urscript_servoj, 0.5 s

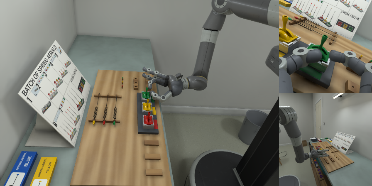R joints 54 84 13 106 -33 -93 85, 619 -183 70, 98 19 -10, 21 -93 31, 12, tips 0 -19 158, 30 117 164, 0 17 160, -30 122 159. Torso joints 916. Base. Camera 795 675 708, -12 -79 -60, -99 8 8
servoj([0.9440, 1.4727, 0.2239, 1.8419, -0.5689, -1.6185, 1.4767])
rq_move(234)
set_thumb([0.000, -0.019, 0.158])
set_index([0.030, 0.117, 0.164])
set_middle([0.000, 0.017, 0.160])
set_ring([-0.030, 0.122, 0.159])
set_torso([0.916])
set_base([0.000, 0.000, 0.0000])

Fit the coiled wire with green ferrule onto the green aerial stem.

servoj([0.9851, 1.4306, 0.2098, 1.9174, -0.5881, -1.6461, 1.4685])
set_index([0.030, 0.121, 0.160])
set_middle([0.000, 0.016, 0.160])
set_ring([-0.030, 0.126, 0.155])
set_base([0.000, 0.000, 0.0003])
